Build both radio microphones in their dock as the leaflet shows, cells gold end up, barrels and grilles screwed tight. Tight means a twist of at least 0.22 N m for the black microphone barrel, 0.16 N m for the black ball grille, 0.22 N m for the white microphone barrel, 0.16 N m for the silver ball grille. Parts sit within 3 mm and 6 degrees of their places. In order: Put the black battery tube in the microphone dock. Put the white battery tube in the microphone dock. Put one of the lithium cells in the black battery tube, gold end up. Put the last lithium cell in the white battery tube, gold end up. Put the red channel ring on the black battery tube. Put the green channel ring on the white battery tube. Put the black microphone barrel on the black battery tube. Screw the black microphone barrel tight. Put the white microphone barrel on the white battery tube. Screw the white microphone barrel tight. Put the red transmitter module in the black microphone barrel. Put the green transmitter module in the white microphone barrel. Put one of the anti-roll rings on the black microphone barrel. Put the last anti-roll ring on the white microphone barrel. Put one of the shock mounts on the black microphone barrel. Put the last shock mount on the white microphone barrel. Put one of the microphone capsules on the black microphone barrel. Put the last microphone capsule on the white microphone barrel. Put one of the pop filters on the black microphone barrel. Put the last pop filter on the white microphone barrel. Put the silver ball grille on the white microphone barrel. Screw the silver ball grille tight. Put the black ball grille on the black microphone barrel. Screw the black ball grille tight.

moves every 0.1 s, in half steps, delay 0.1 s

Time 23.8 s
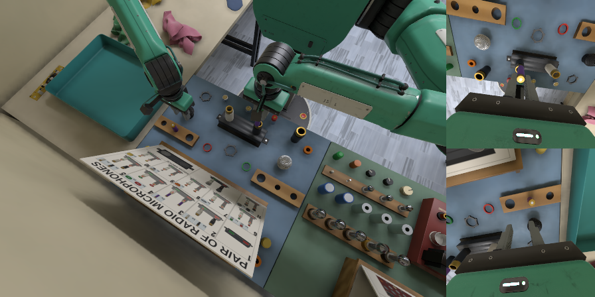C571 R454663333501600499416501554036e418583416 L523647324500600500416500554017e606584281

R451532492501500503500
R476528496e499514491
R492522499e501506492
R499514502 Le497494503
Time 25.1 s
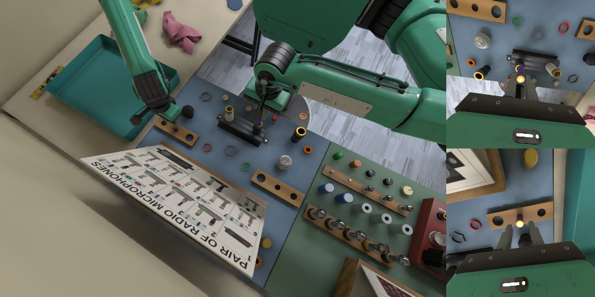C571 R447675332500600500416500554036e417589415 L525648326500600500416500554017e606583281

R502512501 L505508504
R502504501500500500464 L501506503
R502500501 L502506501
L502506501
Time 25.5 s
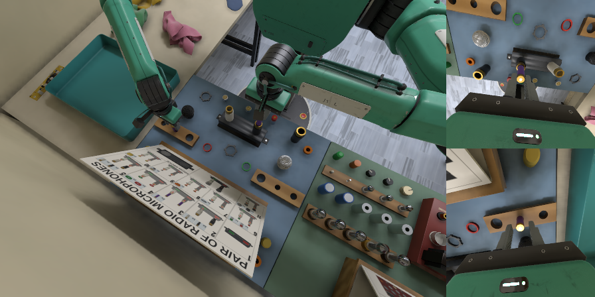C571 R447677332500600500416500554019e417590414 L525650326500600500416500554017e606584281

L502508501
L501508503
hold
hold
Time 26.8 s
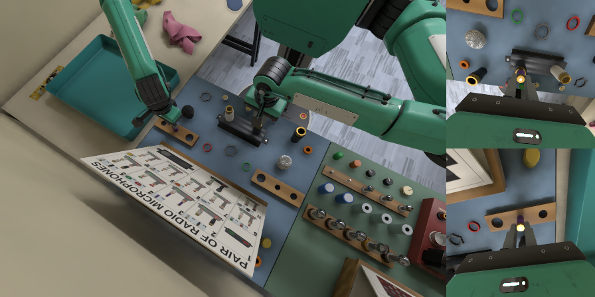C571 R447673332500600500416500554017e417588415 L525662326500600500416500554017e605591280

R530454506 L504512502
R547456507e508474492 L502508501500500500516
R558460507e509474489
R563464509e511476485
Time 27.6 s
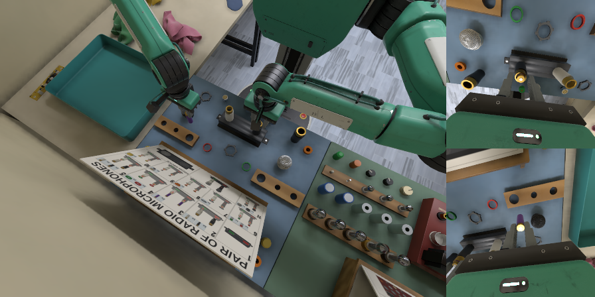C571 R468658335500600500416500554017e421577411 L525664326500600500416500554033e604592280

R568468509e517478475 L502486501
R567470511498500499500 L504474500
R567470511 L513470486
R569470512 L522470468e539482499
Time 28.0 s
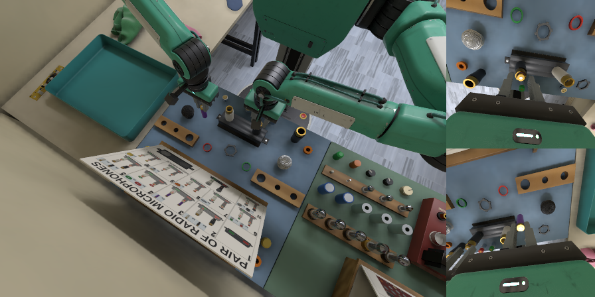C571 R482651337500600499416500554017e425572406 L525660326500600500416500554033e607590280

R570472510 L536474446498500499500
R566476508 L547480429498500499519
R552486507 L552486418
R534494506 L551492420
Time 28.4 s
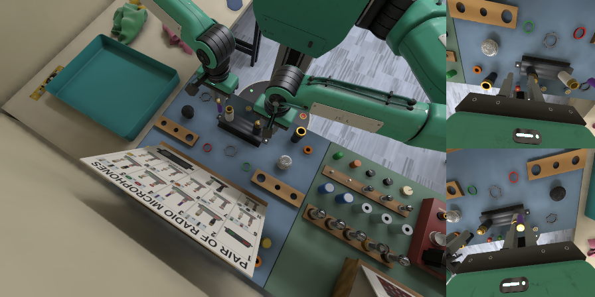C571 R496646339500600499416500554017e430568400 L533656313500600500416500554045e622589280

R517500505e509494489 L539500438
R509502504 L526506459
R503502503 L514508478
R501502503 L508508490
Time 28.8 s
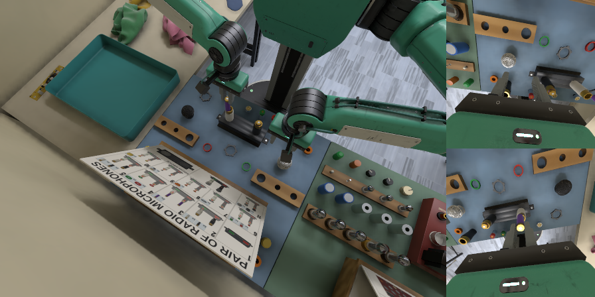C571 R499647340500600500416500554017e431567399 L541656300500600500416500554052e632591281

L503506499
hold
hold
hold
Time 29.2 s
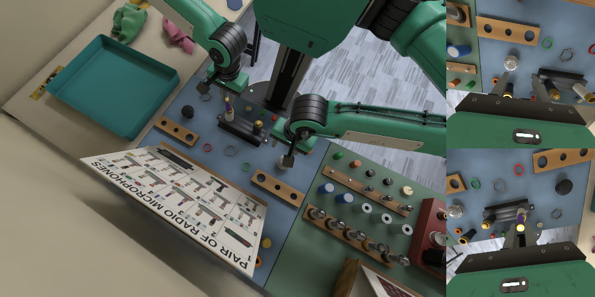C571 R499647340500600500416500554017e431567398 L542657299500600500416500554052e632591281

R502502510
R506506516
R506508516
R504508510
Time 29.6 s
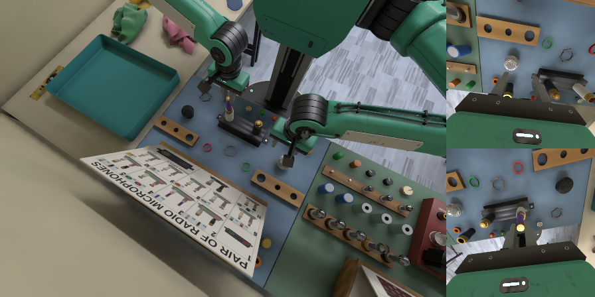C571 R500648342500600499416500554017e431568399 L542657299500600499416500554052e632591281

R502508505
R501508503
R501506503
R501506503
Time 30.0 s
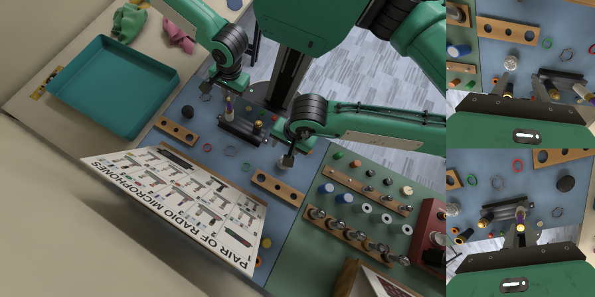C571 R501650342500600500416500554017e431569398 L541657299500600499416500554052e632591281

R501506503
R499508502
hold
hold
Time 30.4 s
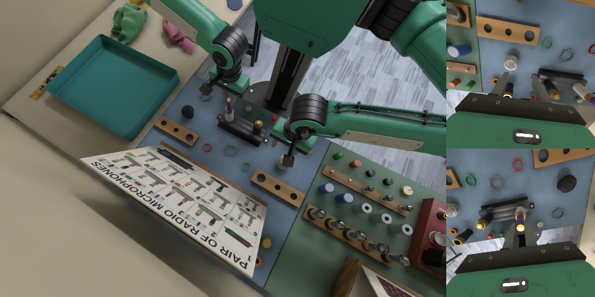C571 R500652342500600500416500554017e431570398 L541657299500600499416500554052e632591281

hold
R501502503
R501508503
R501516503
R501522503
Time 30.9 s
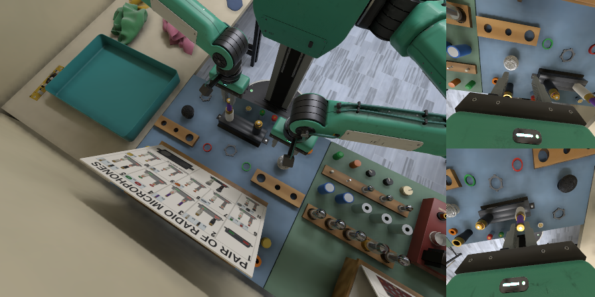C571 R501653342500600500416500554017e431571397 L542657299500600499416500554052e632591281

R501532503
R502538501e502518486
R502534501e504514486
R501524503
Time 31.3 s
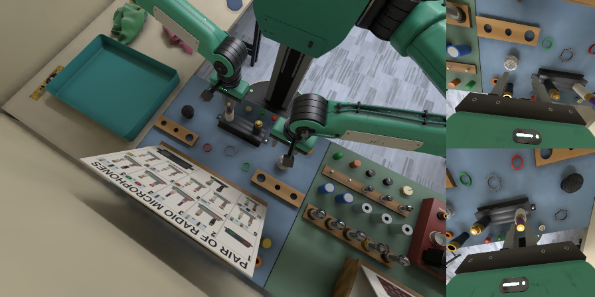C571 R501661342500600500416500554017e431574395 L541657299500600499416500554052e632591281

R499514502
R499506502500500500516
hold
R501500503
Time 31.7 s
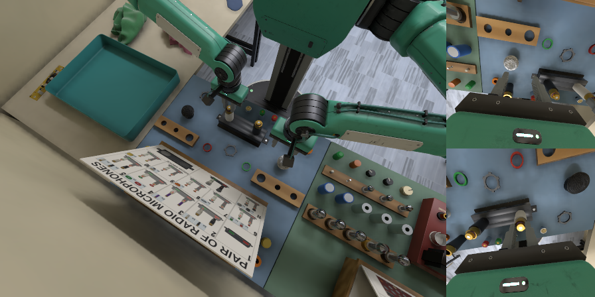C571 R501664342500600500416500554033e431575394 L541657299500600499416500554052e632591281

hold
L499500502
L492502503
L480506507
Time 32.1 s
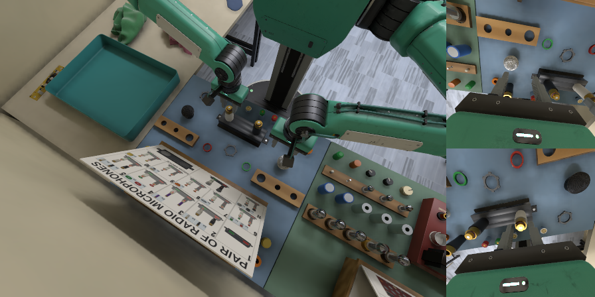C571 R501664342500600500416500554033e431575394 L541658299500600499416500554052e631592280

L466512509e454498496
R499496502 L455516514
R499484502 L446518514500500500500
R496472505 L441520516
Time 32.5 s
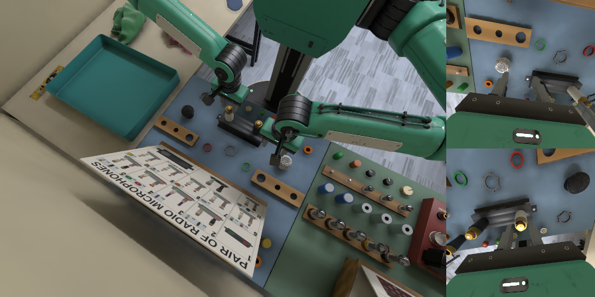C571 R501663342500600500416500554033e431575394 L532661301500600500416500554052e621592279

R475464513 L437520515
R451464523500500500519 L437522517
R425468534 L437522517
R407470541e456500599 L438520517e432510506
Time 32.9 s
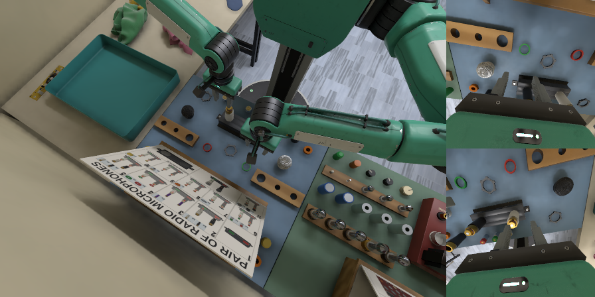C571 R491655346500600499416500554052e425573406 L518666304501600500416501554052e606595279

R399474544e459504607 L439520516e433510509
R399476544e466512607 L440520514e433514509
R399482544e471520605 L440524514e434518511
R402484543e477524597 L440522514
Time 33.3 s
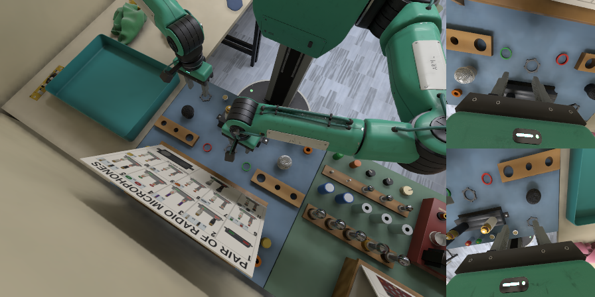C571 R469651355500600499416501553052e417575430 L505671307501600500416501554052e592598282

R420490536502500501500e484522574 L441522516
R442496525e492514549 L442522515
R468502515 L443524513
R484504506 L443524513
